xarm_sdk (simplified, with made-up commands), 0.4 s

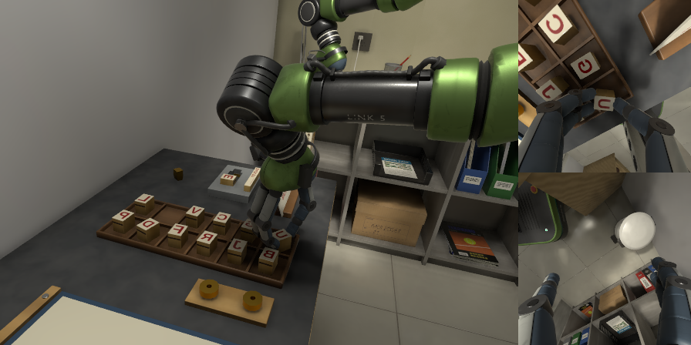R 613 -222 125, 0 0 -100, 100 0 0, 126, tips 0 -75 146, 12 74 147, -12 74 147. L 331 244 35, 0 0 -100, -16 -99 0, 23, tips 0 20 145, 12 -20 147, -12 -20 146. Base. Camera 39 607 363, 63 -64 -44, -69 -72 8
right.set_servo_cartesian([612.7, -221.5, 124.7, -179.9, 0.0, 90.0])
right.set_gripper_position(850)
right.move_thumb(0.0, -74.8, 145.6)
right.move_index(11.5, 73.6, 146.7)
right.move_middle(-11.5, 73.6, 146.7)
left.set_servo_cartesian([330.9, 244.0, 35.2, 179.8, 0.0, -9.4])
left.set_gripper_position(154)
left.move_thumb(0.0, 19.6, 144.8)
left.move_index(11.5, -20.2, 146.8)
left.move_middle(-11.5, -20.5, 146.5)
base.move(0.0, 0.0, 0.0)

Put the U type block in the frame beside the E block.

right.set_servo_cartesian([612.6, -221.6, 124.8, -179.9, 0.0, 90.0])
left.set_servo_cartesian([342.9, 243.5, 89.2, 185.1, -10.2, -20.6])
left.set_gripper_position(53)
left.move_thumb(0.0, 7.6, 140.5)
left.move_index(11.5, -9.9, 142.8)
left.move_middle(-11.5, -10.2, 143.5)
base.move(-0.2, 0.0, 0.0)
